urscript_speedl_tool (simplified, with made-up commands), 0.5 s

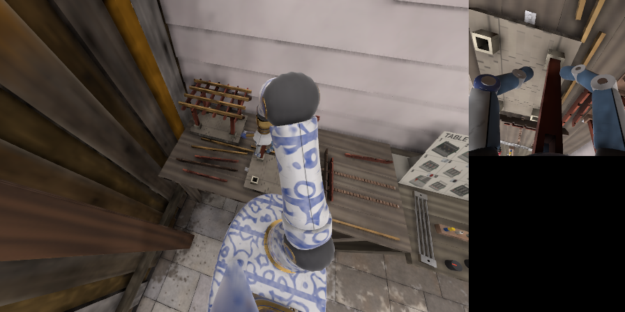R 139 692 419, 7 99 -10, 54 4 84, 44, tips 0 -30 147, 26 14 147, -26 16 147. Base. Camera 824, 0 87 49, 100 0 0

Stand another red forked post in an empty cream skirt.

speedl(in_tool([-0.013, -0.003, -0.107, 0.00, 0.00, 0.00]), a=5)
rq_move(176)
set_thumb([0.000, 0.000, 0.000])
set_index([0.000, 0.000, 0.000])
set_middle([0.000, -0.003, 0.000])
set_base([0.000, 0.000, 0.000])
